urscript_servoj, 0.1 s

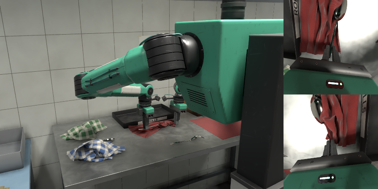R joints 70 39 -100 96 74 -64 -25, 555 -165 23, 0 11 -99, 100 -8 -1, 2. L joints 69 22 -97 91 70 -75 -18, 553 44 43, 1 -1 -100, -100 1 -1, 10. Torso joints 781. Base. Camera -508 642 567, 85 -46 -27, -48 -87 -3
servoj([1.2158, 0.6731, -1.7435, 1.6688, 1.2927, -1.1164, -0.4348]) # right
rq_move(250) # right
servoj([1.2105, 0.3879, -1.6875, 1.5903, 1.2179, -1.3164, -0.3107]) # left
rq_move(231) # left
set_torso([0.781])
set_base([0.000, 0.000, 0.0000])

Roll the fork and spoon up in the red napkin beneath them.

servoj([1.2172, 0.6752, -1.7451, 1.6644, 1.2911, -1.1210, -0.4366]) # right
rq_move(255) # right
servoj([1.2117, 0.3890, -1.6901, 1.5893, 1.2168, -1.3217, -0.3102]) # left
rq_move(240) # left
